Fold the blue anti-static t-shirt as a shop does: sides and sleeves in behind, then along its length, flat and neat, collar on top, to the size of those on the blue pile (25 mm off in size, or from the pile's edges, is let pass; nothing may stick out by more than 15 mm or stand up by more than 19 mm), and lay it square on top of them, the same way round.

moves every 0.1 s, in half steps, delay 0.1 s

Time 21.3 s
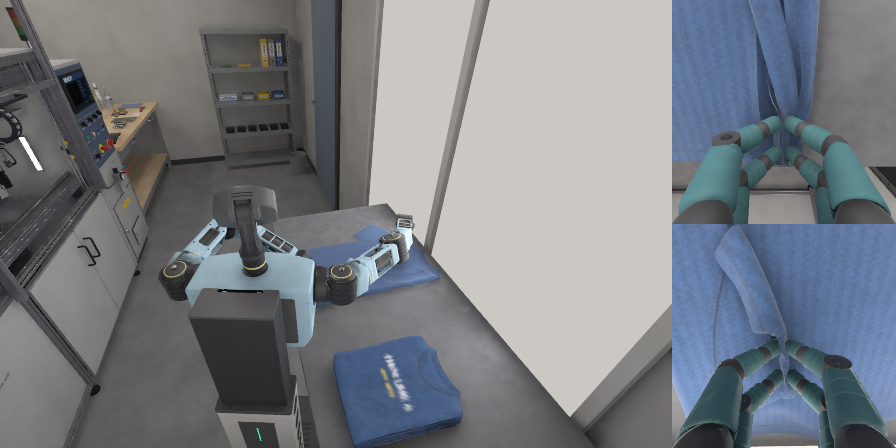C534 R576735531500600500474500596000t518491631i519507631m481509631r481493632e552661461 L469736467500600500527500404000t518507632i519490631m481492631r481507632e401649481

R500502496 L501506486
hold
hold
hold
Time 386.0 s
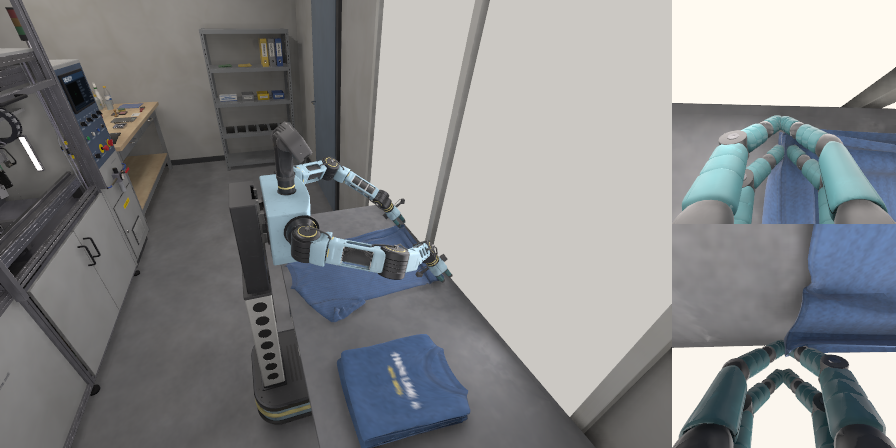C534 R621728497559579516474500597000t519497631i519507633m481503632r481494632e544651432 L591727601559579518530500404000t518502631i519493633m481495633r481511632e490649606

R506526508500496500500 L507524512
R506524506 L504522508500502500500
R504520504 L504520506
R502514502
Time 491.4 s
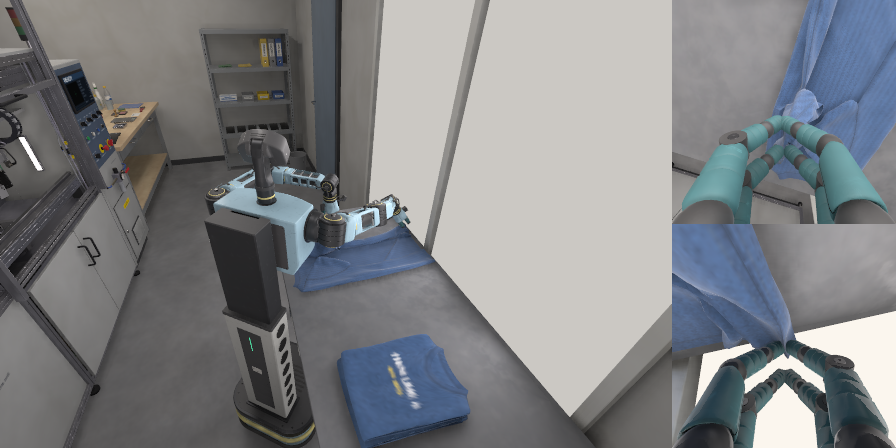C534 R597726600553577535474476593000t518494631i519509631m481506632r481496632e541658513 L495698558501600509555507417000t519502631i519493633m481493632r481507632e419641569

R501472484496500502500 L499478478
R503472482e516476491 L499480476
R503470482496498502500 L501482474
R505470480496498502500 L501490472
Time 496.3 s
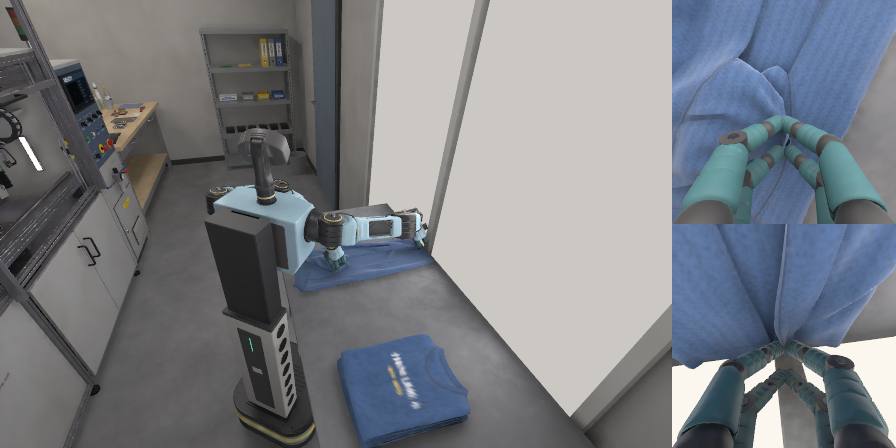C534 R610731561539589524474486595000t518494631i519509631m481506632r481496632e562651483 L503730516516598513561500421000t519502631i519493633m481493632r481507632e436656554

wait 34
R496492500 L496490504
R496486502 L496480506500502500500
R494480502 L496472510500502502500
R494478502 L497468512500502504500
R492478504 L495464516500504504500
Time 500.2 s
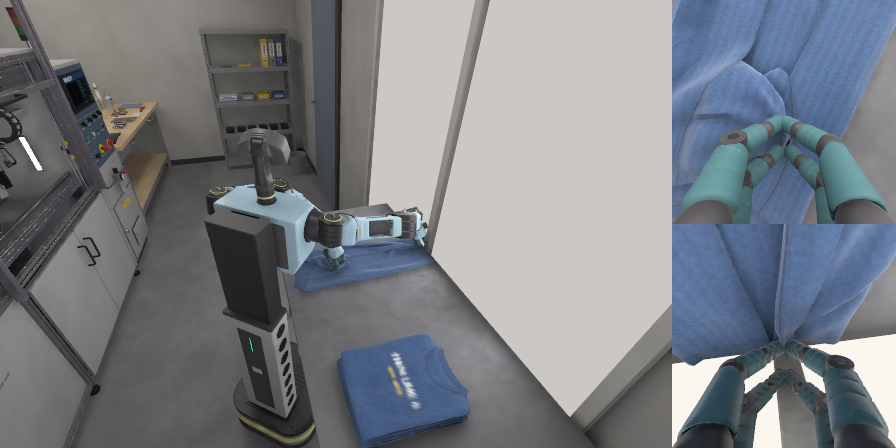C534 R610730561539589524474486595000t518494631i519509631m481506632r481496632e562650482 L503727517516598513560500420000t519502631i519493633m481493632r481507632e436654555

R492476506500500498500 L495462516500504504500
R492474508 L495460520500504504500
R492474508 L495460520502504504500
R491474510500500498500 L493458522502504504500
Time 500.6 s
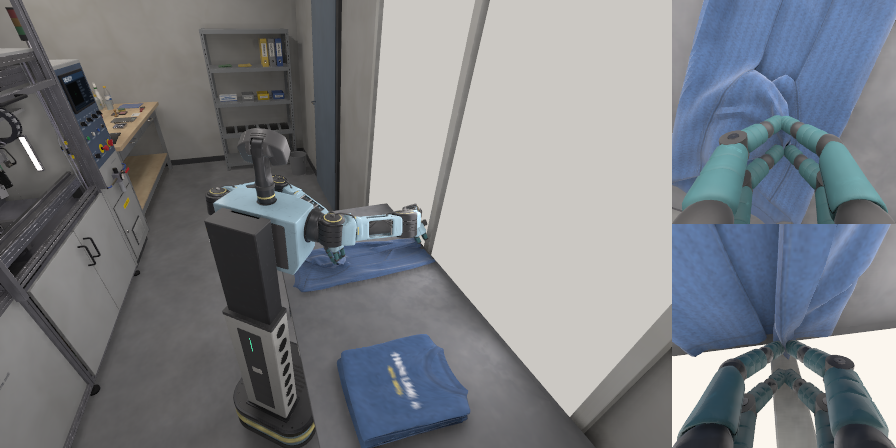C534 R609726563540589524474486595000t518494631i519509631m481506632r481496632e563649482 L503721520514598512558502419000t519502631i519493633m481493632r481507632e434651557

R491474512 L493456524502504506500
R491472512 L491456526500504506500
R491472514500500498500 L491456528500506506500
R491472516 L491456530500506504500
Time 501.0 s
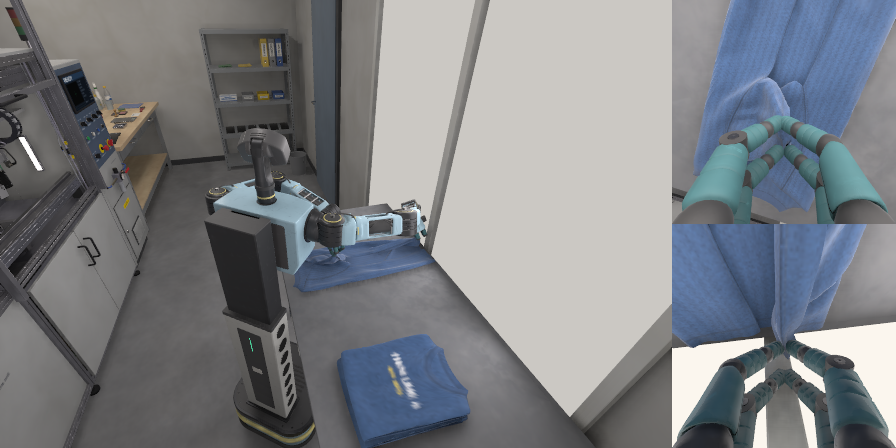C534 R608722565540588524474486595000t518494631i519509631m481506632r481496632e563647483 L502713524511599513556504417000t519502631i519493633m481493632r481507632e433647559

R491472518502500496500 L492454534498508504500
R489472521 L490454537498508504500
R489472523502500496500 L490454539498508504500
R487474525 L488456541498508504500
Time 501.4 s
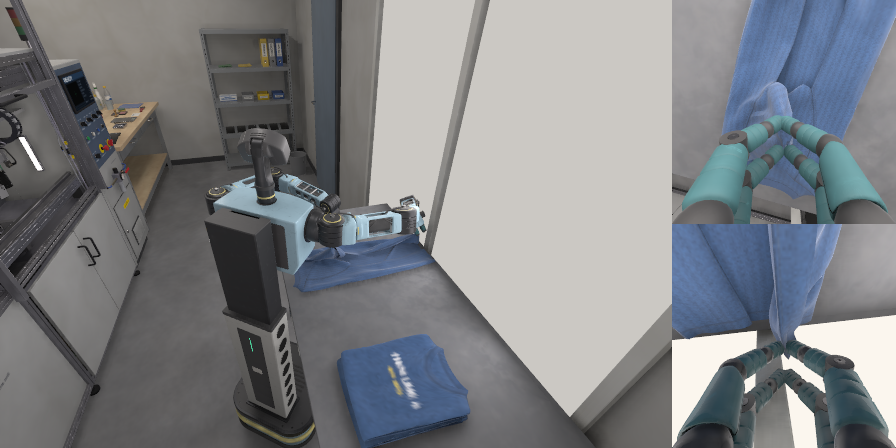C534 R607717568542587525473486595000t518494631i519509631m481506632r481496632e562646485 L501706530509599511552505415000t519502631i519493633m481493632r481507632e430644562

R487476525 L486458543498508504500
R487478525502500498500 L486464547498510504500
R487480525502502496500 L486468549498510504500
R487482527 L484472549498512502500
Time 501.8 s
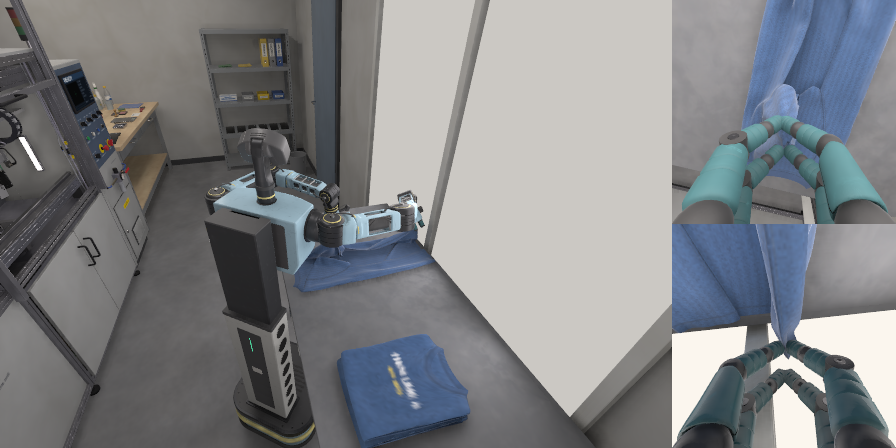C534 R605713573543587525473486595000t518494631i519509631m481506632r481496632e561645488 L499698538508599510548505412000t519502631i519493633m481493632r481507632e425640565

R487482529500500496500 L484476551498514502500
R487484529502500496500 L483478553498514502500
R485486529502500496500 L483480555498514502500
R487488529 L483484553498514502500
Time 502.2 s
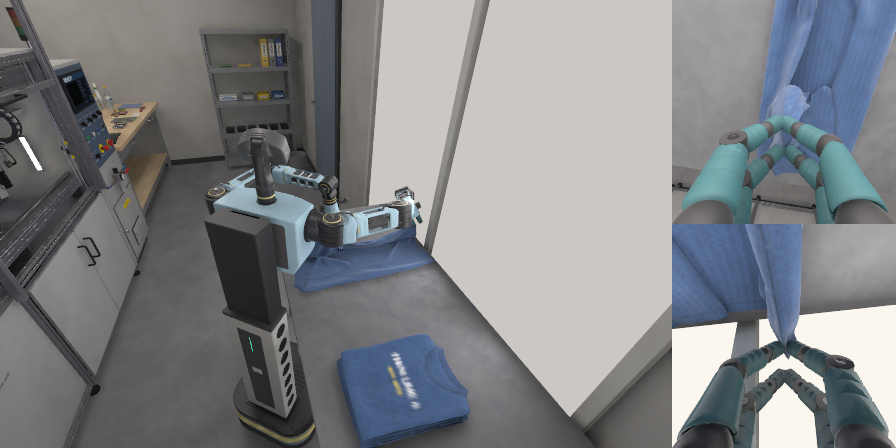C534 R604711578545586525473486595000t518494631i519509631m481506632r481496632e559645492 L497694547507599508540504409000t519502631i519493633m481493632r481507632e420639568

R487492529502500496500 L483488553498514502500
R487494527 L482494549498514502500
R487498525502500496500 L484500547498514502500
R489502523e480500533 L484504545500514502500
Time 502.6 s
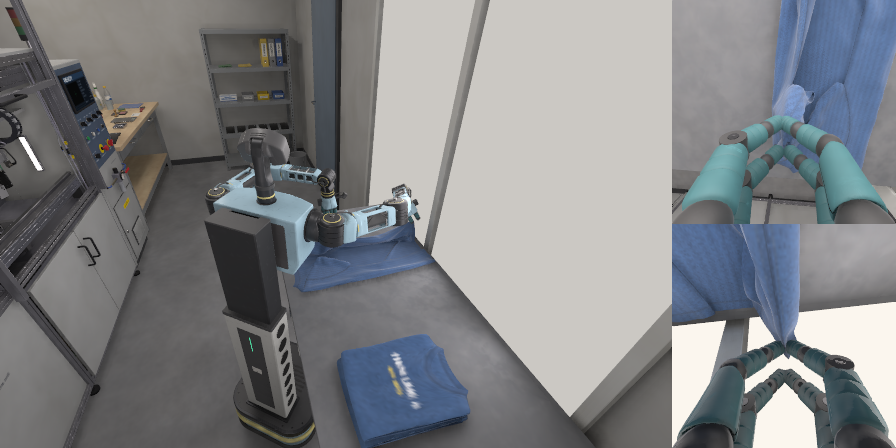C534 R602709583546585526473486595000t518494631i519509631m481506632r481496632e556645497 L494692556506600505532503405000t519502631i519493633m481493632r481507632e416638570

R489504523500500496500e478506531 L484506543500512502500
R489506521e478510535 L486506543500512502500
R489506521502500496500e480512531 L486508541500510500500
R491508518 L488510537500510500500
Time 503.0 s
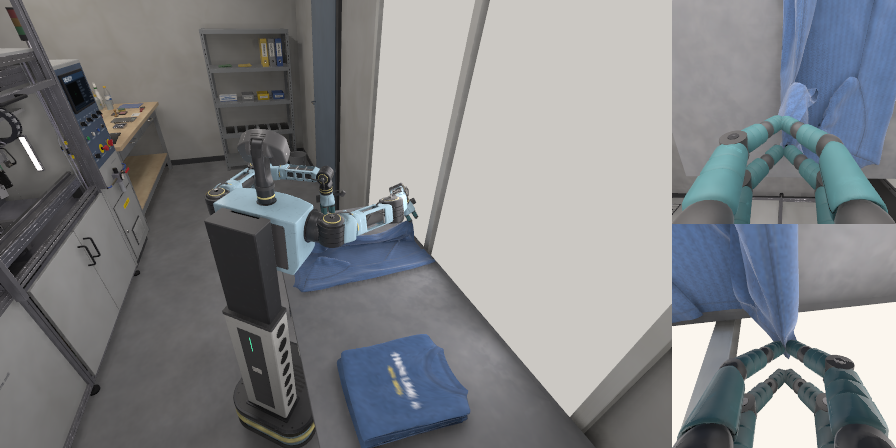C534 R601710588548584525473486595000t518494631i519509631m481506632r481496632e553646502 L492693564505600504525503403000t519502631i519493633m481493632r481507632e413639571

R491510514 L488512533500510500500
R491510512 L487512529502510502500
R493510512500500498500 L489512525502508502500
L491508516
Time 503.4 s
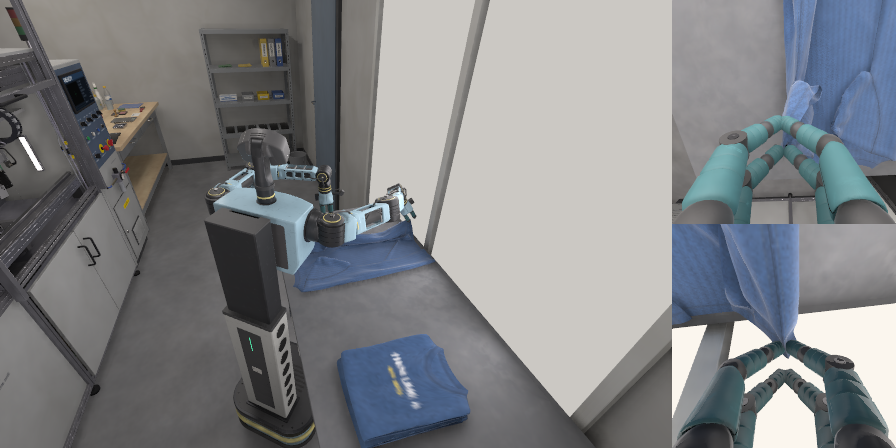C534 R600712591549583526473486595000t518494631i519509631m481506632r481496632e550647505 L490695570505600504519503402000t519502631i519493633m481493632r481507632e411640572

R494502502 L494504508500502500500
R494498498
hold
hold
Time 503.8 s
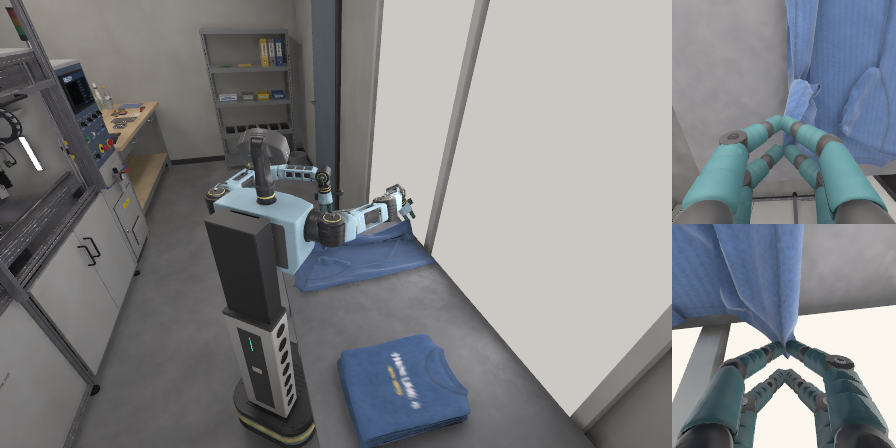C534 R599713592549583526473486595000t518494631i519509631m481506632r481496632e549648507 L489696573504600504517503401000t519502631i519493633m481493632r481507632e410641572

hold
hold
hold
R498498496 L498498496
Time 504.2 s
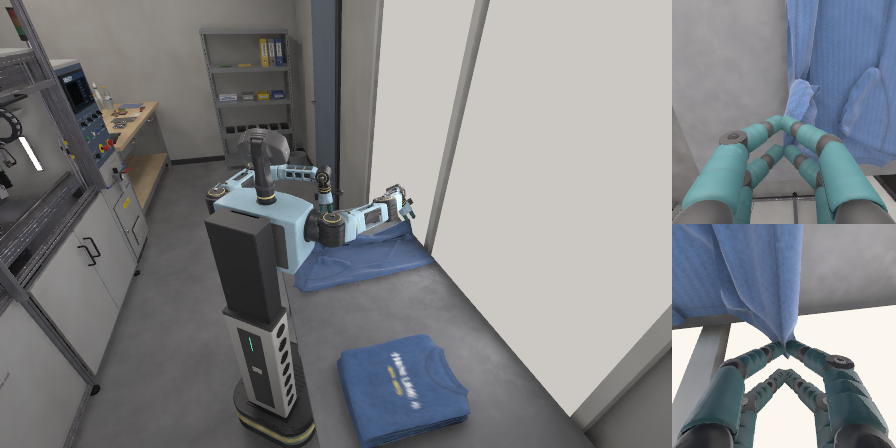C534 R599713592549583526473486595000t518494631i519509631m481506632r481496632e549648507 L489696573504600504517503401000t519502631i519493633m481493632r481507632e410641572

R498498492 L498498494 B501501500
R500498490 L500498490 B503502500
R499496488 L499500488 B504503500
R501496486 L501500488 B505504500
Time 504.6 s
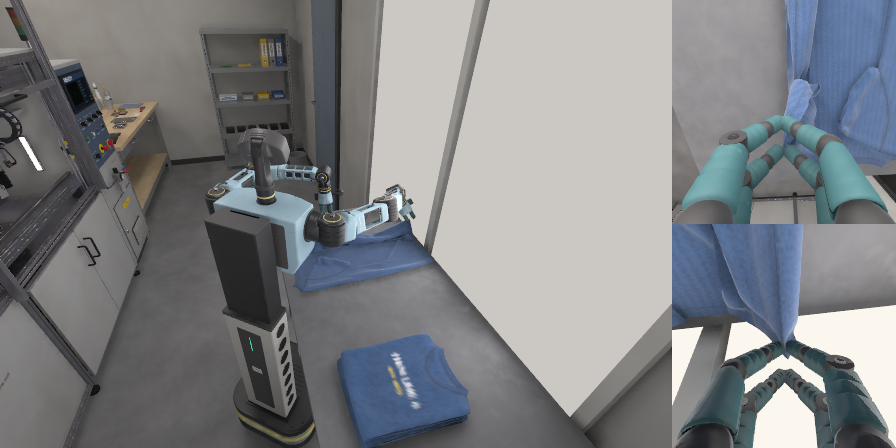C534 R599713592549583526473486595000t518494631i519509631m481506632r481496632e549648507 L489696573504600504516504401000t519502631i519493633m481493632r481507632e410641573

R501496480 L501500484 B506505500
R501496478 L503498478 B507505500
R503498476 L503498476 B507506500
R505498472 L505498472 B508507500
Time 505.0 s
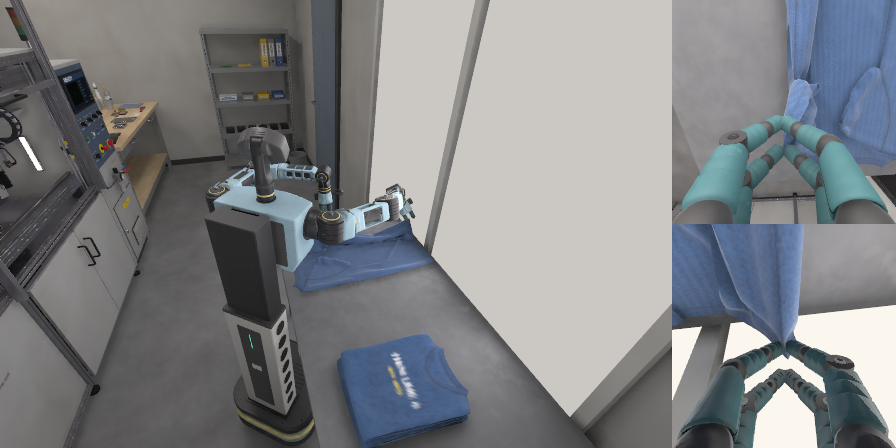C534 R599713593549583526473486595000t518494631i519509631m481506632r481496632e551647507 L489696573504600504517504401000t519502631i519493633m481493632r481507632e410641576

R505498470 L505498472 B509508500
R504498468 L505498470 B510508500
R506498468 L506500468 B511508500
R508498464 L506500464 B512509500
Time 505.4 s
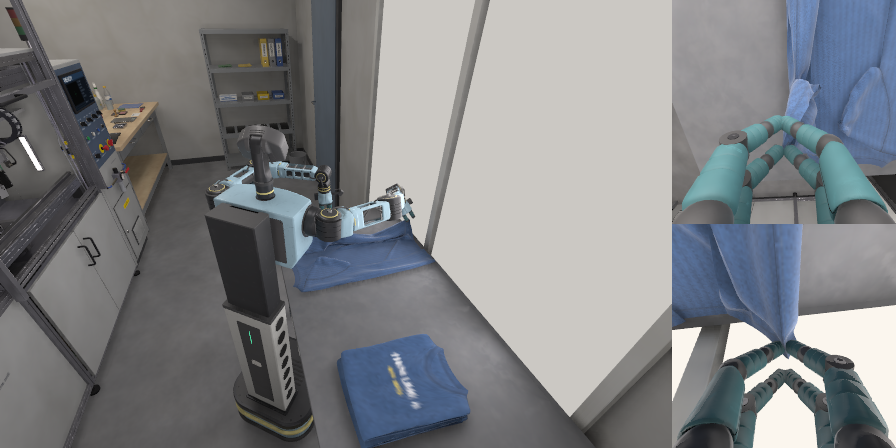C534 R599713593549583526473486595000t518494631i519509631m481506632r481496632e553646507 L489696573504600504517504401000t519502631i519493633m481493632r481507632e410641580

R508498462 L508500462 B512510500
R506498462 L506498462 B512510500
R506496460 L506498462 B513510500
R508496460 L508498460 B513510500
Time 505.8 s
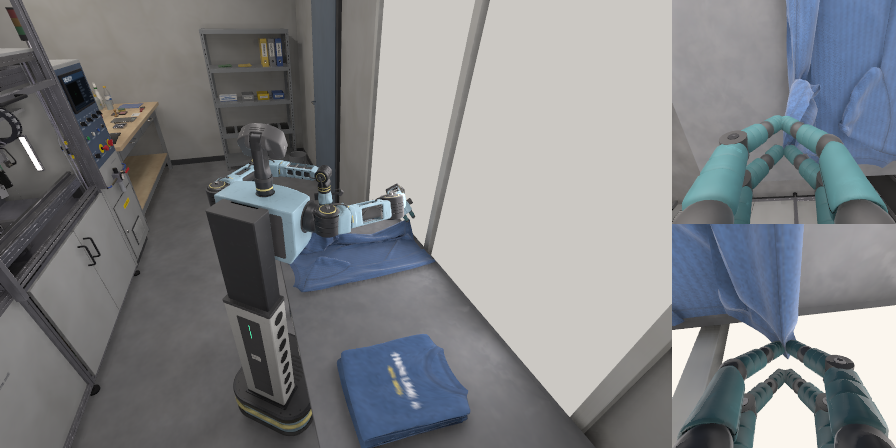C534 R599713593549583526473486595000t518494631i519509631m481506632r481496632e555645507 L489696573504600504517504401000t519502631i519493633m481493632r481507632e411641585

R508498460 L510500459 B513510500
R508498460 L508500460 B513510500
R508498458 L508498460 B513510499
R508498460e511492469 L508498460 B513510500
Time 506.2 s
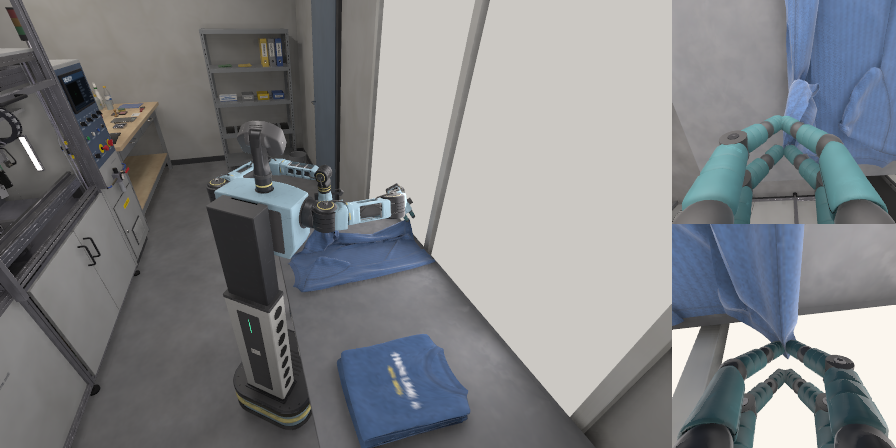C534 R599713593549583526473486595000t518494631i519509631m481506632r481496632e556645507 L489696574504600504517504401000t519502631i519493633m481493632r481507632e413640591

R508498460 L508498460 B513510500
R508498462 L506500462 B512510500
R508498462 L506500462 B512510500
R508498462500502500500 L506498462 B511510500
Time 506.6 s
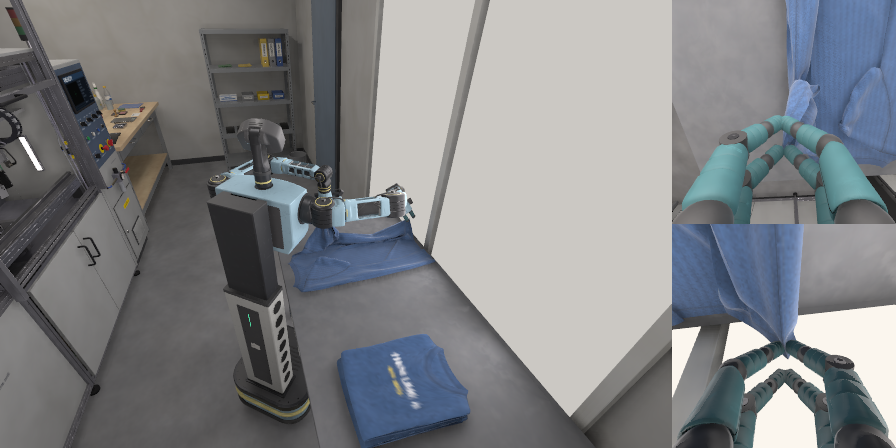C534 R599713593549583526473486595000t518494631i519509631m481506632r481496632e556643507 L489696574504600504516504401000t519502631i519493633m481493632r481507632e414640596

R506498464 L506498464 B511509500
R506498466 L506498468 B510508500
R507498470 L507498470 B510507500
R507498472 L507500472 B509507500
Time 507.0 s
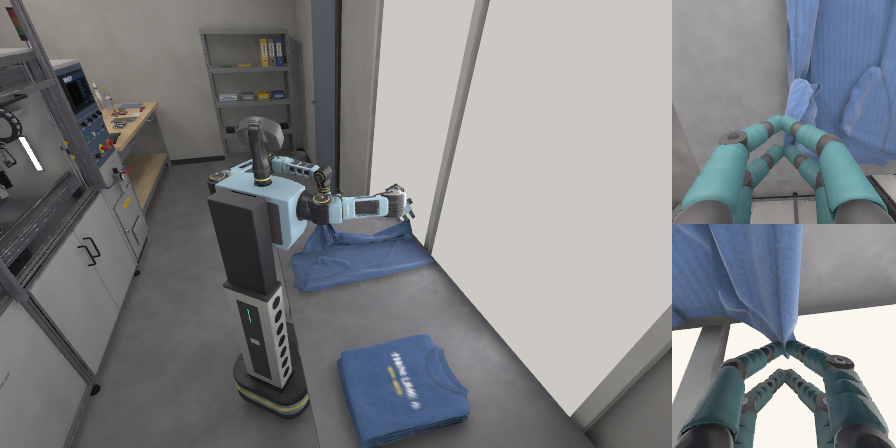C534 R599713593550583526474486595000t518494631i519509631m481506632r481496632e555643507 L489696573504600504516504401000t519502631i519493633m481493632r481507632e416640600

R503498474 L505500474 B508506500
R503496476 L503500478 B507506500
R501496480 L501498480 B506505500
R501498482 L501498482 B505504500
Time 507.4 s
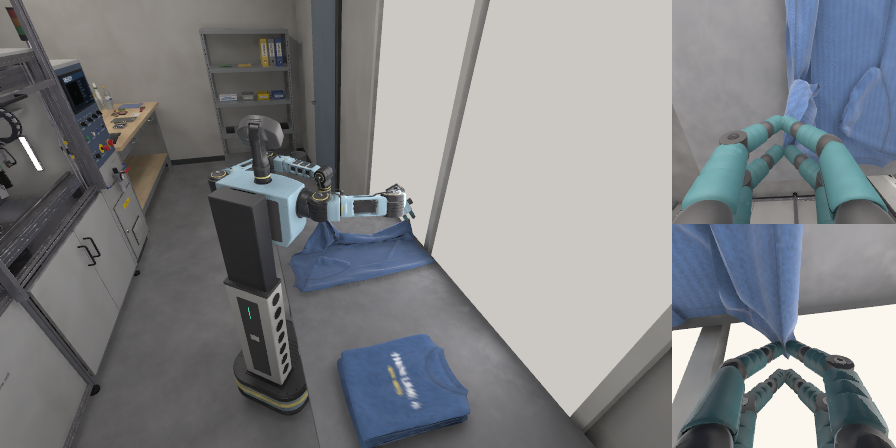C534 R599713593550583526474486595000t518494631i519509631m481506632r481496632e555643507 L489696573504600504517504401000t519502631i519493633m481493632r481507632e417640602

R501498486 L501498486 B504503500
R501498488 L499498488 B503502500
R500498492
hold
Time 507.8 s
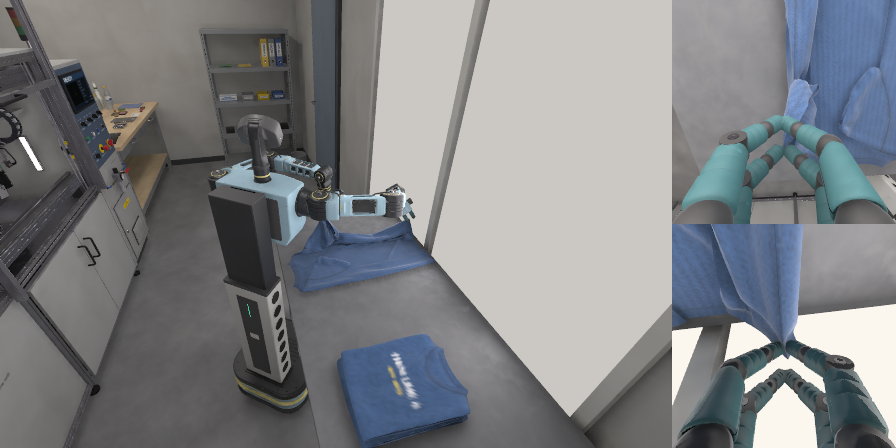C534 R599713592550583526474486595000t518494631i519509631m481506632r481496632e554643507 L489696573504600504516504401000t519502631i519493633m481493632r481507632e418640604

hold
L498500498
hold
hold
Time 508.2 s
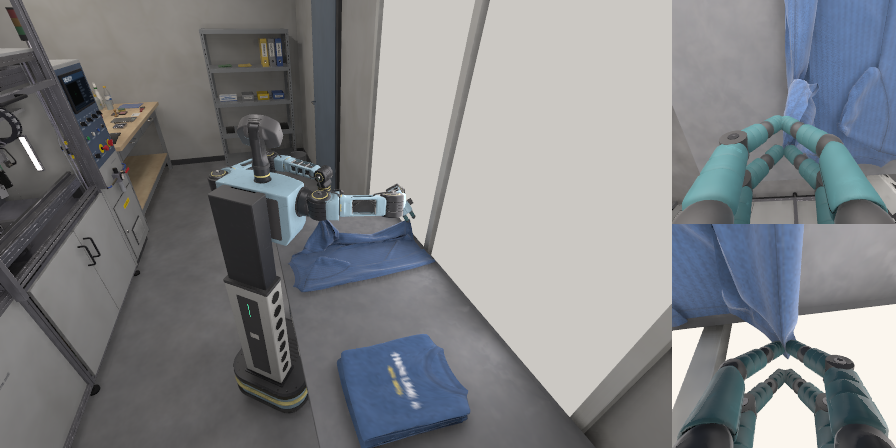C534 R599713592550583526474486595000t518494631i519509631m481506632r481496632e554643507 L489696573504600504516504401000t519502631i519493633m481493632r481507632e418640604

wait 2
R496500504 L494504508500502500500
R494504510498500500500 L491508518500504500500
R493506516496500502500 L487514529498506498500
R493508518 L486516535498508498500
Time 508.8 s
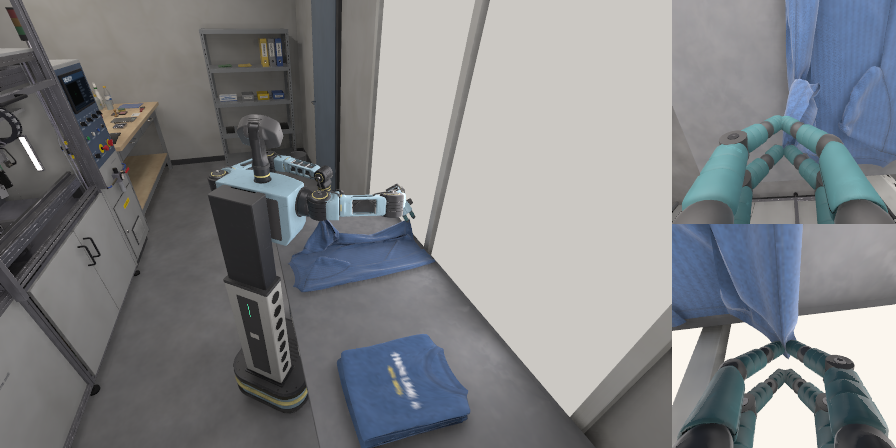C534 R599714593549583525474486596000t518494631i519509631m481506632r481496632e554644508 L489697574504600504516503401000t519502631i519493633m481493632r481507632e417641604

R491510520496500502500 L486520539498508498500
R491512520496498500500 L486522539498510498500
R491514520494498500500 L486526541498510498500
R491514522494498502500 L484530543498512498500
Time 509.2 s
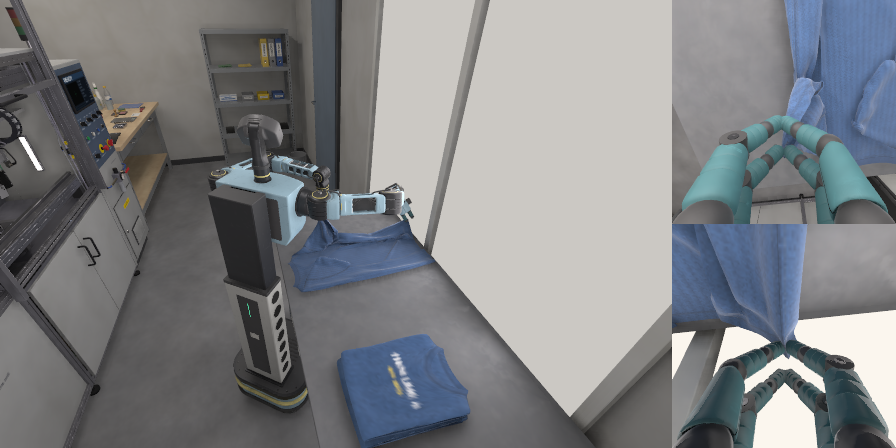C534 R598716596548584523474489596000t518494631i519509631m481506632r481496632e554644513 L487700580505600502511502401000t519502631i519493633m481493632r481507632e413643607

R491516524494500502500 L484534545498512498500
R491516524494500502500 L484536545498512498500
R489518525494500502500 L484538543500510498500
R489520523494500502500 L484540543500510498500
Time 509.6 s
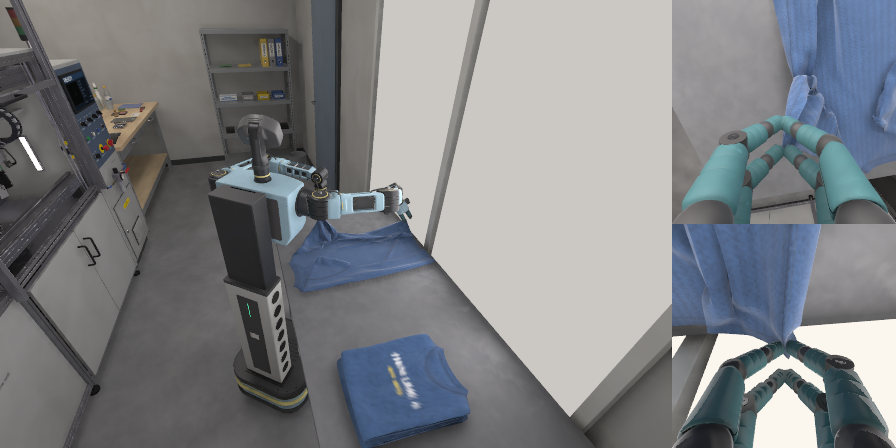C534 R597719601547586520473492596000t518494631i519509631m481506632r481496632e552645520 L485706588506600500503500400000t519502631i519493633m481493632r481507632e408646610

R489522523494500502500 L484542541500510498500
R489522523494500502500 L484544539500510498500
R489522523494498502500 L486546537500510498500
R491522520496498502500 L486548535502510498500
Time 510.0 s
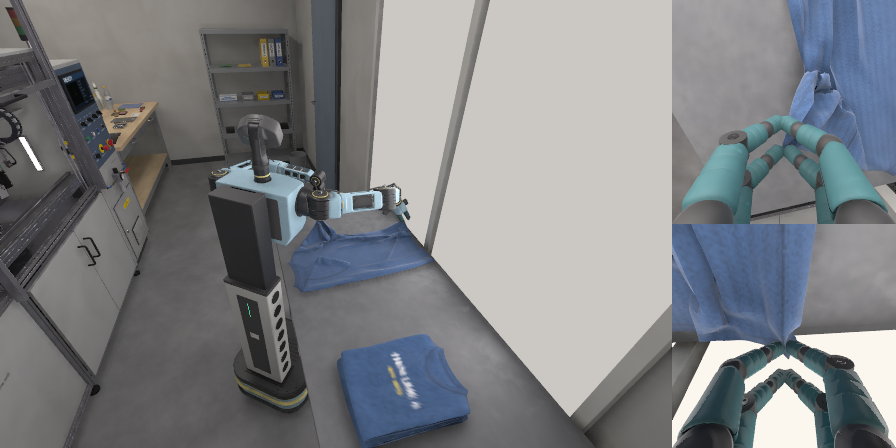C534 R596724605545588517474495596000t518494631i519509631m481506632r481496632e550648527 L483714596507600499497500400000t519502631i519493633m481493632r481507632e404649611

R491524518496500502500 L488548533502510498500
R491522516496500502500 L487546531500508498500
R491522514496500502500 L489544527500508498500
R491520514496500502500 L489544523500508498500
